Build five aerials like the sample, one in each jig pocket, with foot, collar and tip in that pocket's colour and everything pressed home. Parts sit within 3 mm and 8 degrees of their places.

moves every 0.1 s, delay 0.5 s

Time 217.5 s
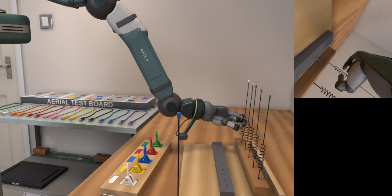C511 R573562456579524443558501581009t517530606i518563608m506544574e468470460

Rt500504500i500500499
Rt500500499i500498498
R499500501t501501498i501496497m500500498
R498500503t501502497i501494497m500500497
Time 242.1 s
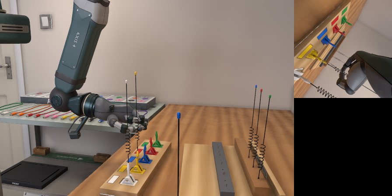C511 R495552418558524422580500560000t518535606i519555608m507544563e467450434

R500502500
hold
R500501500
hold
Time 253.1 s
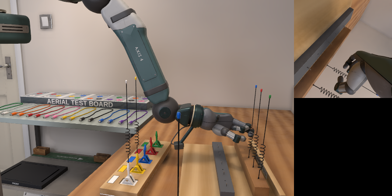C511 R567561428570524432570501572017t517524607i517569608m506543574e469468447

R504500496i501494500
Ri500494500
Rt500502500i500494500
Rt500502500i501494500
R500500500t500503499i501494499
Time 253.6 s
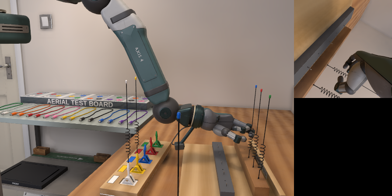C511 R568561428569524432570501572013t517526607i517566608m506543574e468468447

Rt500504499i501494499
Rt500504500i500495500
Rt501500500i500499500
R499500500t500501499i500498498m500500499
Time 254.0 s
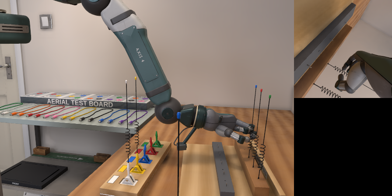C511 R569561427569524432570501571006t518530607i518559608m507543574e468469447

R498500499t501504497i501496496m500500497
R497500499500500500500i501496497
R497500499t500505498i501495497m500500497
R498498500t500504498i501494497m500500497
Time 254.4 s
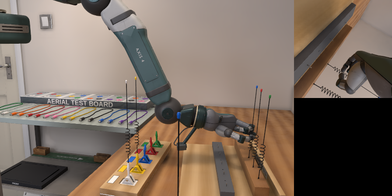C511 R569561427569524432570501571001t518533607i519554609m507543574e468469447

R499495500m500500497
R500492500m500500497
R500489500
R500488500m500500497
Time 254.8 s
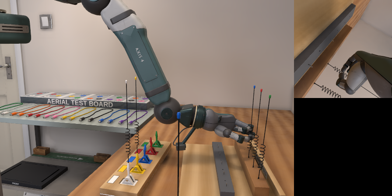C511 R568561427569524432570501571000t518534606i519555608m507544571e468468447

R500487499
R500489499m500500497
R500490500
R500495500
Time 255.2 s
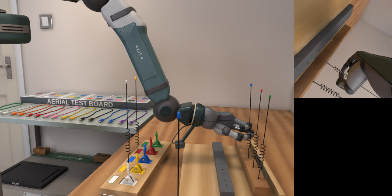C511 R568559427569524432570501571000t518534606i519554608m507544568e469464447

Rt499504498m500501499
hold
hold
R490498501
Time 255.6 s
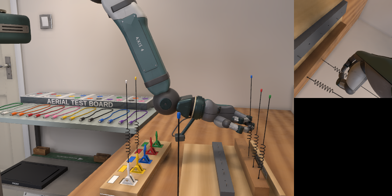C511 R568554427569524432570501571000t518534606i519554608m507544564e470459446

R479496502
R468494503
R459493503500500501500
R454492503
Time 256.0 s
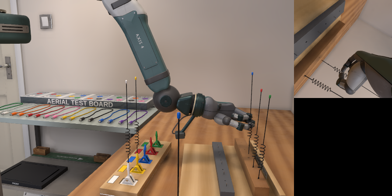C511 R568553427569524432570501571000t518534607i519554608m507545563e470459446

R452492503
R452492503500501500500
R452492503
R452493503
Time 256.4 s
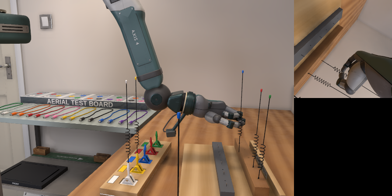C511 R557551428569524432570501571000t518534607i519554608m507545563e470450446

R451493503
R452493503
R454495503
R459499502
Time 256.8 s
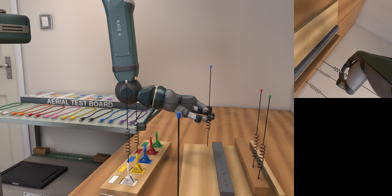C511 R536548430569525432570502571000t518534607i519554608m507545563e469442446

R465503501500501501500
R473505501
R480505501
R489504500
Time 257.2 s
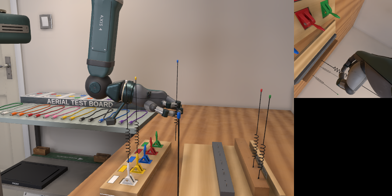C511 R513544432568525431571502571000t518534607i519554608m507545563e469439446

hold
hold
R500500500
hold
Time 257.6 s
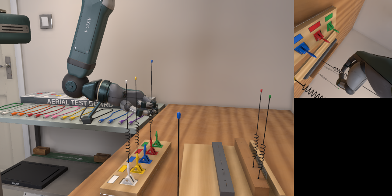C511 R500546433568526431571502570000t518534607i519554608m507545563e469442445

R500500500500500499500
R500501500501500498500
R500501499501501498500
R500501499501501498500
hold
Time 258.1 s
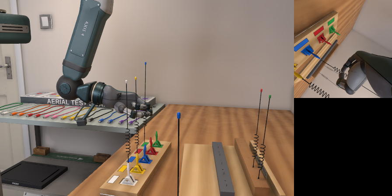C511 R499546433567526431571502570000t518534607i519554608m507545563e469443445

hold
R500500501500500500500
hold
R500500500
